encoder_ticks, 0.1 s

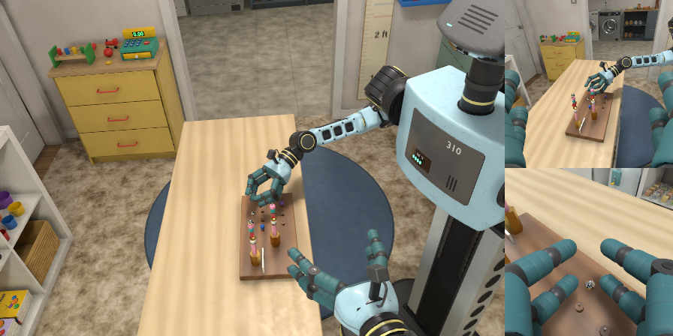R joints -42 28 24 129 70 -30 52, 430 -321 86, 88 30 -38, 32 -95 0, 19, tips 19 -18 131, 19 18 131, -19 18 131, -19 -18 131. L joints 51 36 -12 85 -53 93 -145, 483 155 407, -14 -99 -10, -99 15 -8, 112, tips 19 66 131, 19 -66 131, -19 -66 131, -19 66 131. Torso joints 705. Base. Camera 720 483 943, -26 -71 -66, -91 41 -9
1568,2366,2317,3513,2849,1710,2643,19,19,-18,131,19,18,131,-19,18,131,-19,-18,131,2631,2454,1909,3011,1451,3108,393,112,19,66,131,19,-66,131,-19,-66,131,-19,66,131,705,0,0,2048

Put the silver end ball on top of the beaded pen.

1568,2359,2315,3513,2837,1713,2649,19,19,-17,131,19,17,131,-19,18,131,-19,-18,131,2631,2454,1910,3012,1451,3108,393,112,19,66,131,19,-66,131,-19,-66,131,-19,66,131,705,0,0,2048
